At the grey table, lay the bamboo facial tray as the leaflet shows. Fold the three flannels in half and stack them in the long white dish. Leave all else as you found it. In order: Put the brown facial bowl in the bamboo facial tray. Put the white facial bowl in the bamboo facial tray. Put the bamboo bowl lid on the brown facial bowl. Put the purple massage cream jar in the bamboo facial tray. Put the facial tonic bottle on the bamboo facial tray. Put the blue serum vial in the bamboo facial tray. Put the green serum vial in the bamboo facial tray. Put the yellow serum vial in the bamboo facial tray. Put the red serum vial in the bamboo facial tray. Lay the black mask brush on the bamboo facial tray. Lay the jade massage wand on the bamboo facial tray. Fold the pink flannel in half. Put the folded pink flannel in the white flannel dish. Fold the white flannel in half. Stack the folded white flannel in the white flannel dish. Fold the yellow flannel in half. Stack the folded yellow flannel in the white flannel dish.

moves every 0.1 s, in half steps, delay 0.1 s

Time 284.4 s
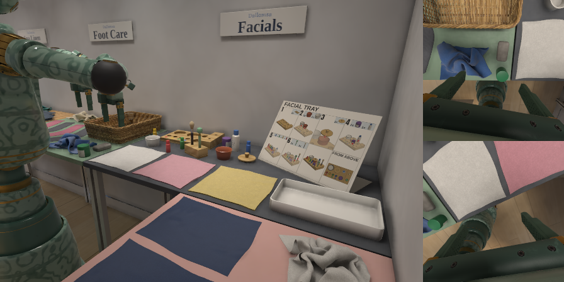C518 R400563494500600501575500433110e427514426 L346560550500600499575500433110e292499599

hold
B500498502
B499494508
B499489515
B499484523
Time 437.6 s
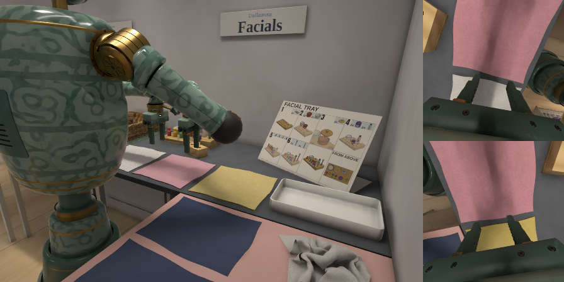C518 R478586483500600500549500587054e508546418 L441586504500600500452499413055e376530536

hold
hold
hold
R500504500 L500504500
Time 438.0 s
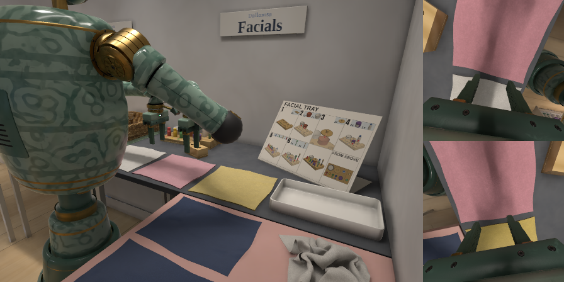C518 R478586483500600500549500587054e508546418 L441586504500600499452499412055e375530536

R500512500 L500512500
R500522500 L500524500
R500532500 L502536500500502500500
R500546500500502500500 L502548500
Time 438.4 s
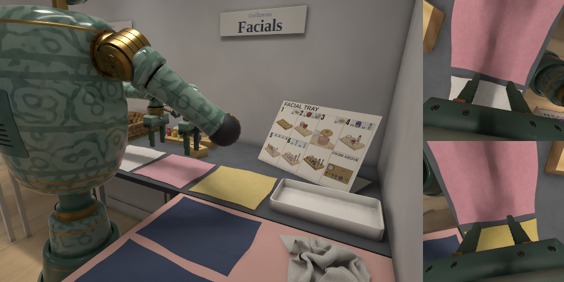C518 R478590484500600500549500587054e506548417 L441590504500600500451499413055e375532535

R500556500 L502556502500502500500
R500560500502502500500e468534486 L502562502502504500500
R500558502502504500500e468532486 L502560500502504498500
R500548500e475524491 L502550500
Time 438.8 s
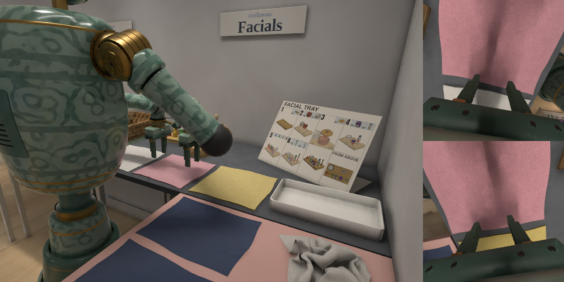C518 R478604484499600500551500586054e499556414 L442605504500600500449500414055e374541530

R500538500 L502540500
R500524500 L502526500500502500500
R500514500 L500514500
R500506500 L500506500
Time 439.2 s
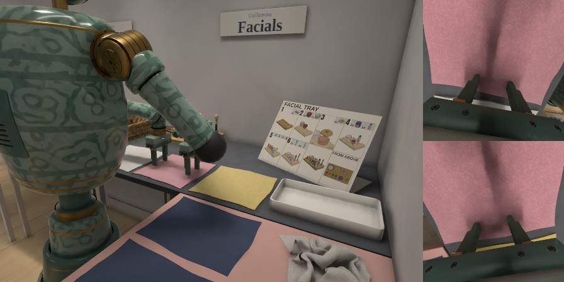C518 R479611484500600500552500586054e496558413 L442611505500600500448500415055e374545528

hold
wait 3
R498500500 L498502500
R498502500 L498504500
R500504500 L500504500
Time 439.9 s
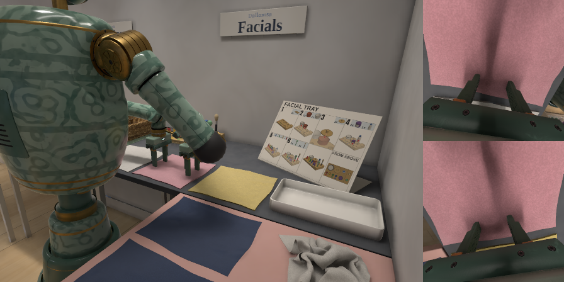C518 R478611484500600500552500586054e496559413 L442612505500600500448500415055e374545527

R500504500 L500504498
R500504500 L500504498
R500504498 L500504500
R500504498
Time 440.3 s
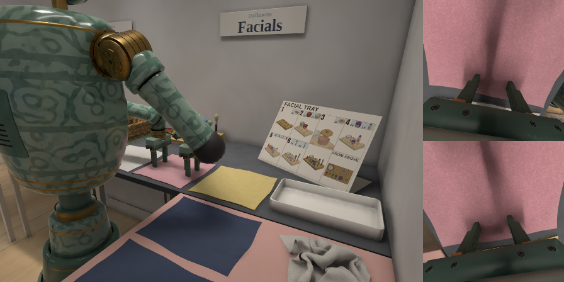C518 R478612484500600500552500586054e496559413 L442613505500600500448500415055e374545527

L500504498
hold
hold
R500504500
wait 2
R500504498500500500496 L500504500500500500496
hold
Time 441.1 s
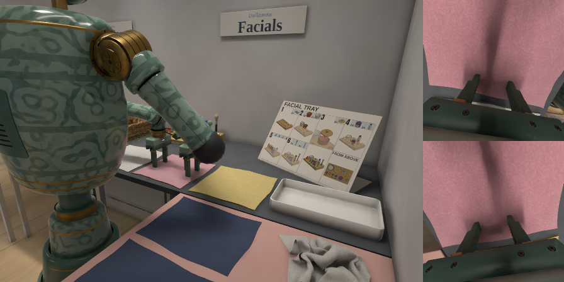C518 R478612484500600500552500586054e496559413 L442613505500600500448500415055e374545527

hold
hold
R500504500498500500495 L500504500500500500494
hold
